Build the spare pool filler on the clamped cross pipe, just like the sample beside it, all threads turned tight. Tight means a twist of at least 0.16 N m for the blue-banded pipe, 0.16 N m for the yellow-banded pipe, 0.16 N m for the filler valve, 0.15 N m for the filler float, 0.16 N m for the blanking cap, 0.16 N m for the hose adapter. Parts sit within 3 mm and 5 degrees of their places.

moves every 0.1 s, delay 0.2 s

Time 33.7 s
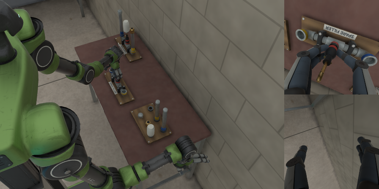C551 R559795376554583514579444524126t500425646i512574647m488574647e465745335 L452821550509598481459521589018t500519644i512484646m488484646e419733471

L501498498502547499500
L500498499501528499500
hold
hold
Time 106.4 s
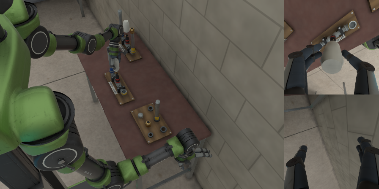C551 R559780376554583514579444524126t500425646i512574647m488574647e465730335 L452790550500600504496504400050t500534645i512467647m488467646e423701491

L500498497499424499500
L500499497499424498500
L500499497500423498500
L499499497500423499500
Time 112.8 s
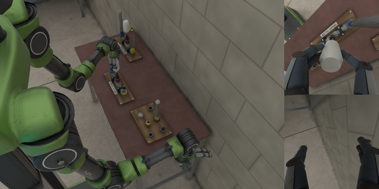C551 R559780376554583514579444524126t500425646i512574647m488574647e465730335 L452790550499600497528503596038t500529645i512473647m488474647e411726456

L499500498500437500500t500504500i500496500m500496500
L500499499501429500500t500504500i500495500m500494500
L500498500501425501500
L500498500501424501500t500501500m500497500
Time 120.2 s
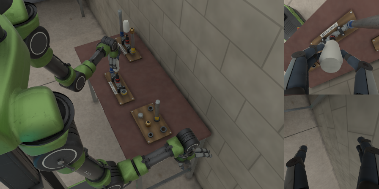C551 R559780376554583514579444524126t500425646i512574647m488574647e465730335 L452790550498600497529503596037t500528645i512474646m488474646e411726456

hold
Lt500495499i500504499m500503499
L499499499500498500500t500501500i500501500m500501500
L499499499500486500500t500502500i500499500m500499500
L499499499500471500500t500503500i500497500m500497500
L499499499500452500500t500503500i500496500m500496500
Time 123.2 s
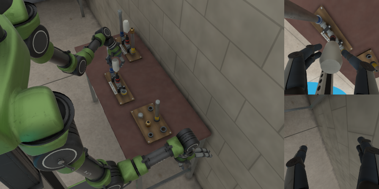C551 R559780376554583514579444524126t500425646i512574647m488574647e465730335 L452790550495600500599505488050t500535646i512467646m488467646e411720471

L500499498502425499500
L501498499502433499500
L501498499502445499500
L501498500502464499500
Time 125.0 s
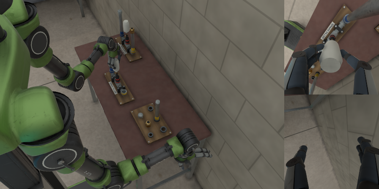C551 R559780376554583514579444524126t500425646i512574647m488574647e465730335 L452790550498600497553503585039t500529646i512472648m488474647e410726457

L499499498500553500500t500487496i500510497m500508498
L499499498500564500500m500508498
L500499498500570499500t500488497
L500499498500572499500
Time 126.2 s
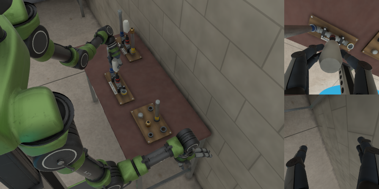C551 R559780376554583514579444524126t500425646i512574647m488574647e465730335 L452791550498600503556504417036t500528645i512474646m488475646e418708485

L497497497499528501500i500506499m500510497
hold
hold
L500498498501502500500
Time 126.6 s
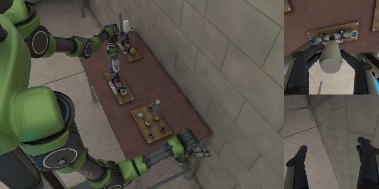C551 R559780376554583514579444524126t500425646i512574647m488574647e465730335 L452790550500600502512502401036t500527645i512474646m488474646e422701491

hold
hold
hold
Lt500491498i500507499m500506499
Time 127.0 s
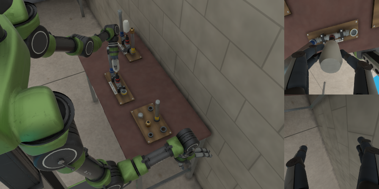C551 R559780376554583514579444524126t500425646i512574647m488574647e465730335 L452790550500600503511503401036t500527645i512474647m488474646e422701490

Lt500497500i500502500m500502500
Lt500501500i500499500m500499500
Lt500502500i500498500m500498500
Lt500503500i500497500m500497500
L499497499500499500500t500504500i500496500m500496500
L499490499500489500500t500505500i500495500m500495500
L499480499501477500500t500503500m500497500
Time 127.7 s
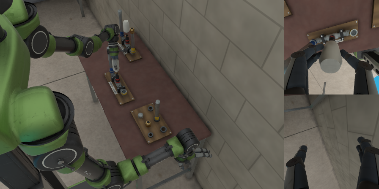C551 R559780376554583514579444524126t500425646i512574647m488574647e465730335 L453790550500600503510503401042t500530645i512471647m488471647e422701490

L499468498501463501500
L501458496501452500500
L506453492500442500500
L516454486500438500500
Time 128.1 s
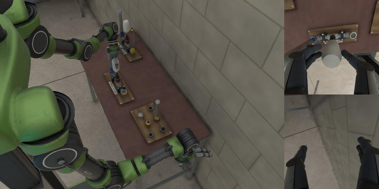C551 R559780376554583514579444524126t500425646i512574647m488574647e465730335 L453784550498600503535504407049t500534645i512467647m488468647e418709484

L533469474500444500500
L550485463500454500500
R500500499 L562501454500465499500
L567510451500472499500
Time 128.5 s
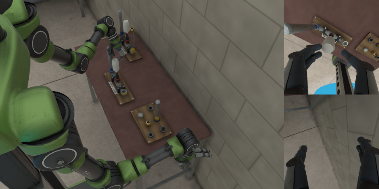C551 R559780376554583514579444524126t500425646i512574647m488574647e465730335 L459771546496600502584505446049t500534645i512467647m488468647e416718471

L568514451500476499500
L568516451500477500500
L568515451501478500500
L568516451501478500500
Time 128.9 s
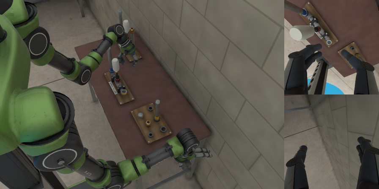C551 R559780376554583514580444524126t500425646i512574647m488574647e465730335 L480774531495600501597505476049t500534645i512467647m488468647e420722461

L568515451501478499500
L568516451500477499500
L565516453500478499500
L560516456500479499500
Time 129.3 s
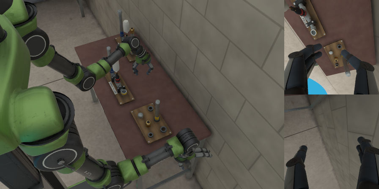C551 R559780376554583514579444524126t500425646i512574647m488574647e465730335 L502780516494600500600506500049t500534645i512467647m488468647e428723454

L547517465501483499500
L534517475501488499500
L518513485
L508506493500497499500
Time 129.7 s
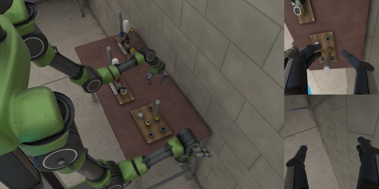C551 R559780376554583514580444524126t500425646i512574647m488574647e465730335 L521785503494600499597506523049t500534645i512467647m488468647e436720451

hold
hold
hold
B499499500
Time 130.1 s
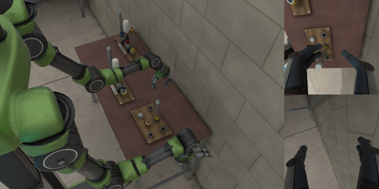C551 R559780376554583514579444524126t500425646i512574647m488574647e465730335 L524788501495600498596505526049t500534645i512467647m488468647e437719451

B494492500
B486480500
B477468500
B471461500
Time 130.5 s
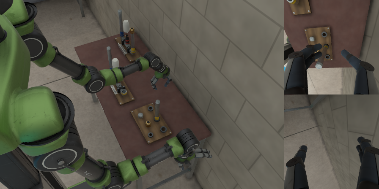C551 R558780373554583513580444524126t500425646i512574647m488574647e464730331 L523789498495600498596505526049t500534645i512467647m488468647e437719446

B471461500
B476468500
B485480500
hold
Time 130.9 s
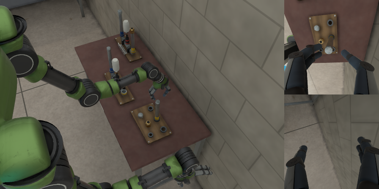C551 R554780350554583515579444523126t500425646i512574647m488574647e460730312 L520786476496600499596504526049t500534645i512467647m488468647e433720427

hold
L501504505
hold
hold
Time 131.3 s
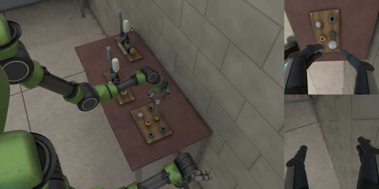C551 R555781351554583514580444524126t500425646i512574647m488574647e460730310 L520788476495600498596505526049t500534645i512467647m488468647e433719426

hold
hold
hold
hold
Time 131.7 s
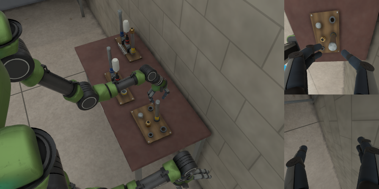C551 R553780350554583514579444524126t500425646i512574647m488574647e460730310 L519788475495600499596505526049t500534645i512467647m488468647e432719426

hold
hold
hold
hold
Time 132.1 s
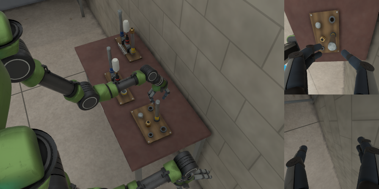C551 R554780351554583514579444524126t500425646i512574647m488574647e460730310 L519788476495600498596505526049t500534645i512467647m488468647e433719426

L500504499t500497500i500503500m500503500
L499512500500499500500i500503499m500503499
L499523501t500498500i500503500m500502500
L499531500501499499500t500496499i500503499m500504499
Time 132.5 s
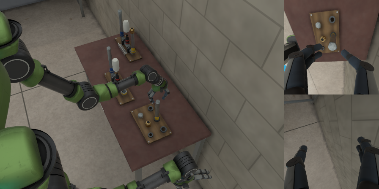C551 R554780351554583514580444524126t500425646i512574647m488574647e460730310 L519789476495600498596505527046t500532645i512469647m488469647e433719426

L499535500t500499500i500501500m500500501
L499535499t500501500m500499500
L500528499t500501500m500499500
L499520498t500501500
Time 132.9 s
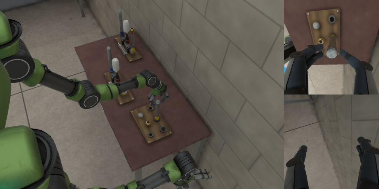C551 R554780351554583514579444524126t500425646i512574647m488574647e460730310 L519800477496600499596504527043t500530645i512470646m488470647e435718428

L500510499
hold
L499501499
hold
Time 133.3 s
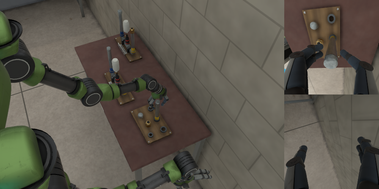C551 R554780351554583514579444524126t500425646i512574647m488574647e460730310 L519805477496600499596504527043t500531645i512470646m488470646e437716429

hold
Lt500496500i500504500m500504500
Lm500505500
Lt500496500i500504500
Lt500496500i500504500m500505500
Lt500496500i500504500m500505500
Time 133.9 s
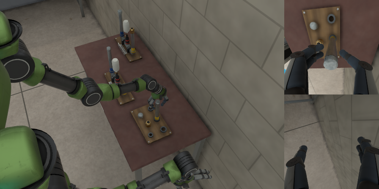C551 R554780351554583514579444524126t500425646i512574647m488574647e460730310 L519805477496600499596504527037t500528645i512473646m488474646e437716429

Lt500496500i500504500
Lt500496500i500504500m500505500
Lt500496500i500504500m500505500
Lt500496500i500504500
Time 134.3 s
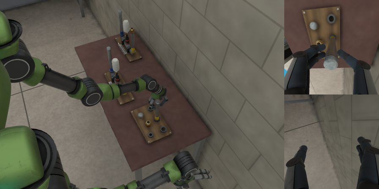C551 R554780351554583514579444524126t500425646i512574647m488574647e460730310 L519805477496600499596504527028t500523645i512478646m488479646e437716429

Lt500496500i500504500m500505500
Lt500501500i500504500m500505500
Li500504500m500499500
Li500505500m500499500
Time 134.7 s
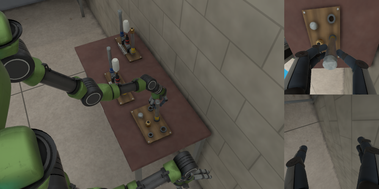C551 R554780351554583514579444524126t500425646i512574647m488574647e460730310 L519805477496600499596504527021t500520645i512482646m488483647e437716429

Li500499500m500501500
Lt500490497i500505498m500509498
Lt500484494i500509496m500513495
L500498498t500487495m500511496
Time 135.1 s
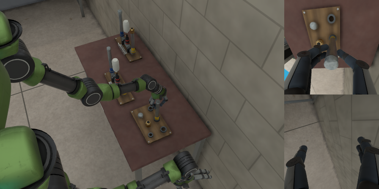C551 R554780351554583514579444524126t500425646i512574647m488574647e460730310 L519805477496600499596504527022t500522645i512484647m488483647e437716429

L499490499t500486495i500511496m500512495
L497480501500498500500t500484494i500513495m500514495
L487470511500495500500t500483493i500514495m500515494
L475466521500491500500t500482492i500515494m500516493
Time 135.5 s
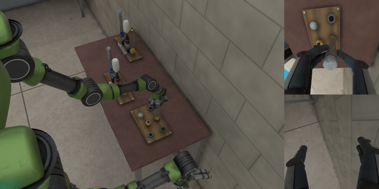C551 R554780351554583514580444524126t500425646i512574647m488574647e460730310 L519805477496600499596504527017t500519644i512484646m488485646e436717428

L460469533500487500500t500479491i500517493m500518492
L450475542500485500500t500478490i500518492m500519491
L444481547500483500500
L442484549500482500500
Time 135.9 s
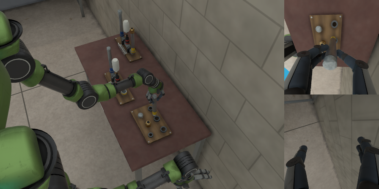C551 R554780351554583514579444524126t500425646i512574647m488574647e460730310 L509794486496600498592504539016t500519644i512485646m488485646e427721427

L442485550500482500500m500519492
L442485549500482501500
L442485549500482501500
L442486548500482501500
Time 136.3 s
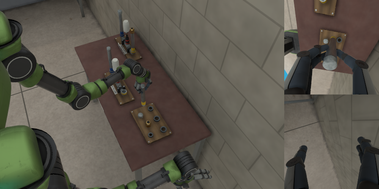C551 R554780351554583514579444524126t500425646i512574647m488574647e460730310 L493790500497600497584504554016t500519644i512485646m488485646e419723430

L444487547500483500500
L448489544500484500500
L458495535501487500500
L470501525501490501500
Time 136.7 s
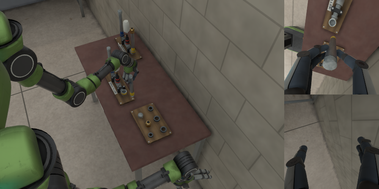C551 R554780351554583514579444524126t500425646i512574647m488574647e460730310 L474787516498600496572505570016t500518644i512485646m488485646e414723435

L483503513
hold
L497499501
hold
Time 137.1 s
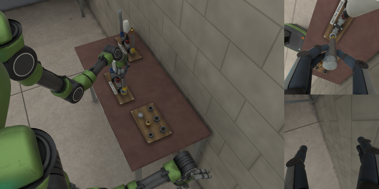C551 R554780351554583514579444524126t500425646i512574647m488574647e460730310 L465787524497600496564505577016t500518644i512485646m488485646e413722437

hold
hold
L500500498
L500502498499500501500
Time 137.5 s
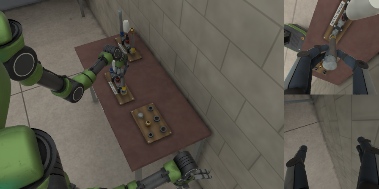C551 R554780351554583514579444524126t500425646i512574647m488574647e460730310 L464787525497600496563505577016t500518644i512485646m488485646e413722437

L500504497
L500505498
L499506498
L499506498
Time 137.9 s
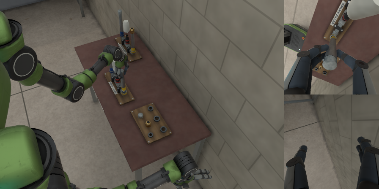C551 R554780351554583514579444524126t500425646i512574647m488574647e460730310 L465789524496600495563506577016t500518644i512485646m488485646e413722438

L499506498
L500505499
L500505499
L500504499500502500500
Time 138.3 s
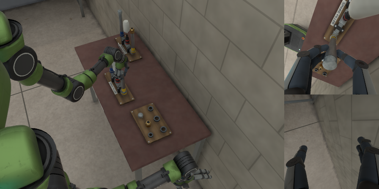C551 R554780351554583514579444524126t500425646i512574647m488574647e460730310 L464791524496600495563506577016t500518644i512485646m488485646e413722438

L499501499500514500500
L499501498500529500500
L499501498500548500500
L499501498500562500500
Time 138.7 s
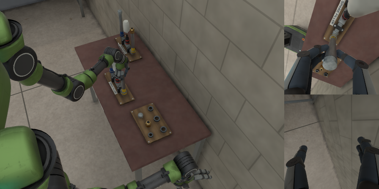C551 R554780351554583514579444524126t500425646i512574647m488574647e460730310 L465792524496600496572506569016t500518644i512485646m488486646e413721440

L499501498500571502500
L499501498500575504500
L500501498501576505500
L499501497502577506500
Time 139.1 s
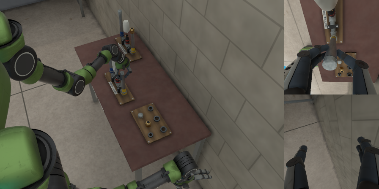C551 R554780351554583514580444524126t500425646i512574647m488574647e460730310 L465792524490600502599510495016t500518644i512485646m488486646e415717447

L499500497503577506500t500480491i500518492m500520491
L498500497504577505500
L498500497503577504500
L497500498502577503500
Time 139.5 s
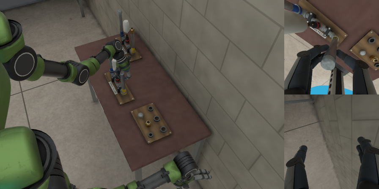C551 R554780351554583514579444524126t500425646i512574647m488574647e460730310 L465792524490599513569516430016t500518643i512485646m488485646e420709456

L497500498501576502500
L497500499501576501500
L497500499501576501500
L497500500501577501500
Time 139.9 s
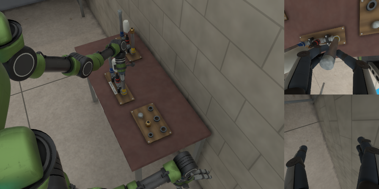C551 R554780351554583514579444524126t500425646i512574647m488574647e460730310 L465793524503598518494518402016t500518643i512485646m488485646e425702460

L497499500501577502500t500481493i500519491
L498499501501577501500
L498499501502577501500
L498499501502577501500
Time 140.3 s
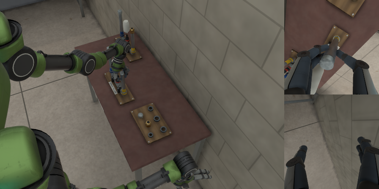C551 R554780351554583514579444524126t500425646i512574647m488574647e460730310 L464793524516598511423519440016t500518643i512485646m488485646e428701460

L499499501502577501500
L499499501502577501500
L500499501502576500500
L500499500501576500500
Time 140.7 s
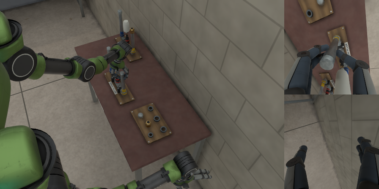C551 R554780351554583514579444524126t500425646i512574647m488574647e460730310 L464793524518598494406519528016t500518643i512485646m488485646e426707454

L500499500501576500500
L501499500501576500500
L501499499501576499500
L501499499501574499500
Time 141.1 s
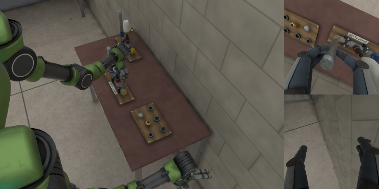C551 R554780351554583514579444524126t500425646i512574647m488574647e460730310 L464793524509598484450519584016t500518643i512485646m488485646e423714448

L500499499501566499500
L500499499501555499500
L500499499501536499500
Lt500481494i500520491m500521490
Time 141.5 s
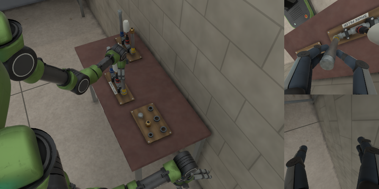C551 R554780351554583514580444524126t500425646i512574647m488574647e460730310 L465793525496598483522518596016t500518643i512485646m488485646e419717444

L499499499500508500500
hold
L499499499
L499499499499500500500
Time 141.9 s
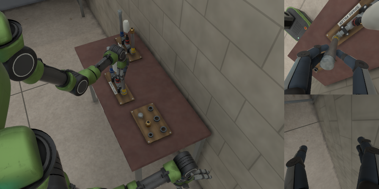C551 R554780351554583514579444524126t500425646i512574647m488574647e460730310 L465793525494599485538517591016t500518644i512485646m488485646e418717444

hold
L499500499t500491497i500511496m500511495
Lt500501500i500501500m500501500
L499500498499492500500t500502500i500499500m500499500
L498499498499479500500t500503500i500498500m500498500
L498499498499461500500t500503500i500497499m500497499
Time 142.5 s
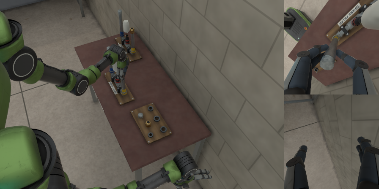C551 R554780351554583514579444524126t500425646i512574647m488574647e460730310 L465793525494599484537517591019t500520644i512483647m488483647e418717444

L498498498499444500500i500497500
L499498498500433500500t500502500m500497500
L499497499500427501500m500498500
L499498499500425501500i500499500m500499500
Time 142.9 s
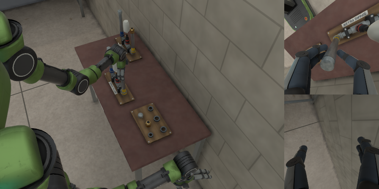C551 R554780351554583514579444524126t500425646i512574647m488574647e460730310 L464793524504598481486519597025t500523644i512480646m488481646e420716445

L498498499500424501500
L498498499501423501500t500499500i500499500m500499500
L499498498501423501500t500499501i500497500m500497500
L499498498500424501500t500500501
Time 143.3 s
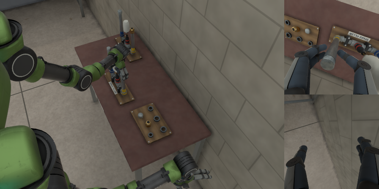C551 R554780351554583514579444524126t500425646i512574647m488574647e460730310 L464793524516598489419519555027t500524644i512479646m488480646e424711450

L499498497500424500500t500501501
L499498497499424500500
L499498497499424500500
L499498497499424500500
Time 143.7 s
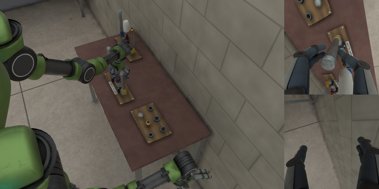C551 R554780351554583514579444524126t500425646i512574647m488574647e460730310 L465793524519598503403519485030t500524645i512477646m488477646e427705456

L499498497499424500500
L499498497499424500500
L500498497499424500500
L500498498499424500500
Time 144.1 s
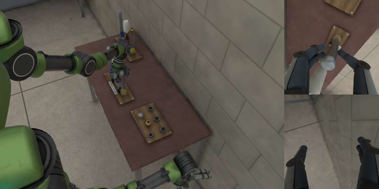C551 R554780351554583514579444524126t500425646i512574647m488574647e460730310 L465793524511598516447519418030t500524645i512477646m488477646e427701460

L501499497499424500500
L500499498499424499500
L500499498499424499500
L500499498499424499500
